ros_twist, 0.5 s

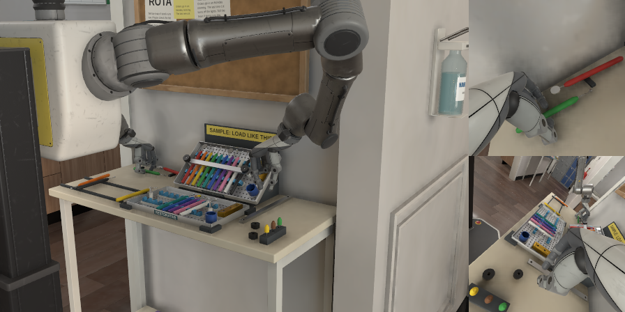R 474 -270 116, 0 0 -100, 0 100 0, 6, tips 16 33 134, 18 62 135, 7 48 68, -11 46 60. L 657 371 3, 0 -15 -99, -100 0 0, 10, tips 17 -32 122, 18 -69 123, 7 -47 81, -11 -44 71. Camera -645 -1021 545, 77 59 -25, 60 -80 -1

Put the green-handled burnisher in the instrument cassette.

right_twist: {linear: {x: 0.000, y: 0.000, z: 0.000}, angular: {x: 0.00, y: 0.00, z: 0.00}}
right_gripper: {position: 0.005}
right_thumb: {thumb_x: 0.000, thumb_y: 0.000, thumb_z: 0.000}
right_index: {index_x: 0.000, index_y: 0.000, index_z: 0.000}
right_middle: {middle_x: 0.000, middle_y: 0.000, middle_z: 0.000}
right_ring: {ring_x: 0.000, ring_y: 0.000, ring_z: 0.000}
left_twist: {linear: {x: 0.000, y: 0.000, z: -0.002}, angular: {x: 0.00, y: 0.00, z: 0.00}}
left_gripper: {position: 0.003}
left_thumb: {thumb_x: 0.002, thumb_y: -0.010, thumb_z: 0.001}
left_index: {index_x: 0.001, index_y: 0.006, index_z: -0.001}
left_middle: {middle_x: 0.000, middle_y: 0.000, middle_z: 0.000}
left_ring: {ring_x: 0.000, ring_y: 0.000, ring_z: 0.000}
